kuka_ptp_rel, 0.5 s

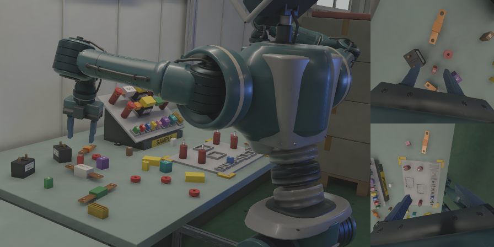R joints 118 73 -93 120 -71 106 -72, 348 -315 261, 0 0 -100, -85 -53 0, 110. L joints 99 35 -112 77 -85 67 -9, 589 213 85, 18 -3 -98, -76 -64 -12, 58. Torso joints 371. Base. Camera -612 906 480, 71 -67 -24, -67 -74 7

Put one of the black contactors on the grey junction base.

L: PTP_REL {A1 -0.73, A2 0.73, A3 0.12, A4 -6.13, A5 0.43, A6 -2.81, A7 26.77}
